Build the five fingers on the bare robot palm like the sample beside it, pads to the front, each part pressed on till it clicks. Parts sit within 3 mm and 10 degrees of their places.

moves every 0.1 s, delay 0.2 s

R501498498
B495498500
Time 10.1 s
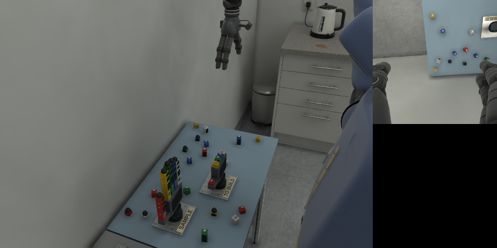C534 R540633578500600500449500414152t500408677i515590678m485590678e648527553

B483494500
R502498498 B470490500
B464488500
B469490500
B483494500
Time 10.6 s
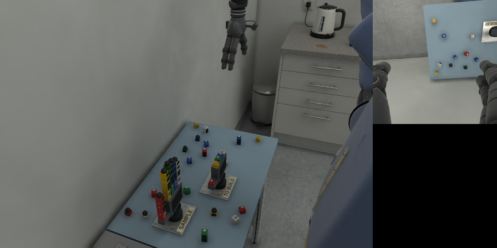C534 R548633576501600499449500414152t500408677i515590678m485590678e655527551

R492502500
hold
hold
hold
hold
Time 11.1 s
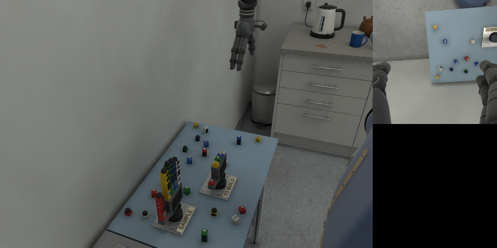C534 R554634575501600499449500414152t500408677i515590678m485590678e662527549

hold
hold
hold
hold
R502498498
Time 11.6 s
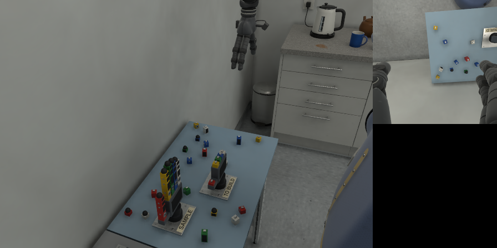C534 R555633575500600499449500414152t500408677i515590678m485590678e663527549

R503497498
R503497499500500501500
R503497500
R504497501499501501500
R504497501499501502500
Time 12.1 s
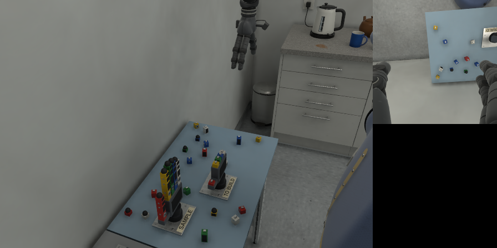C534 R556633575500600499449499414152t500408677i515590678m485590678e664527549

R505497502
R506496502500501502500
R507495502499501502500e511504502
R508495503499501503500e513504502
R508496503499501503500e514506503
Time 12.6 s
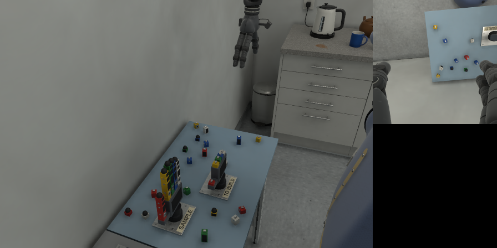C534 R558632577496600498448496415152t500408677i515590678m485590678e669529551

R508496503498501503500e515508505
R509496504498501503500e516509505
R510496504498501503500e518509505
R510496503498501504500e519510505
R510495503498501504500e520511505
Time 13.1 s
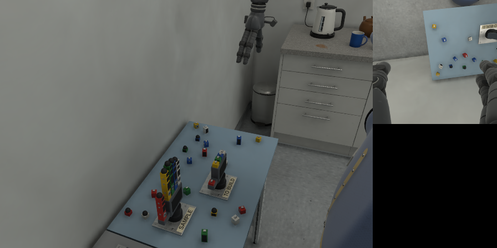C534 R563630579491599495446491416152t500408677i515590678m485590678e677532551

R511496503498501504500e521513505
R511497503498501504500e521514505
R511497503498501505500e522515505
R511497503497500505500e523516506
R510497503497500506500e523517506
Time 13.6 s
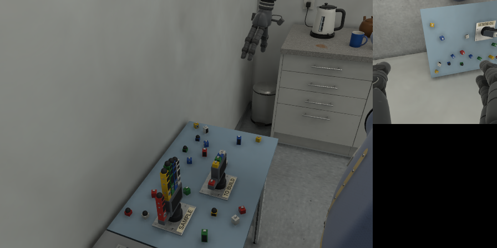C534 R568629582483598491446483418152t500408677i515590678m485590678e689537553

R510499503497501506500e523518506
R510500502497501506500
R509499501497500506500
R508499501497500506500e521522506
R508500500496500506500e521522505
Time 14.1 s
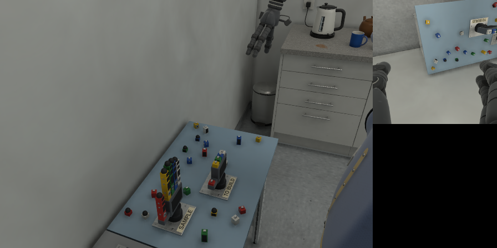C534 R573629584472595486448473419152t500408677i515590678m485590678e702546555

R507501499496499506500e521525507
R506502499496499507500e520528508
R504501499496499507500e520529508
R503501497496499507500e519531508
R502502496496498507500
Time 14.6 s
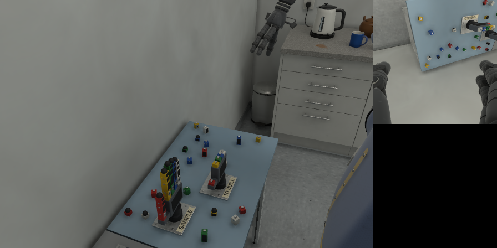C534 R576630584461590479453461421152t500408677i515590678m485590678e713558557

R501503495496498508500e516533508
R499503494496498508500
R497502492496497508500
R495502492496497508500
R494502491495497508500e508535509
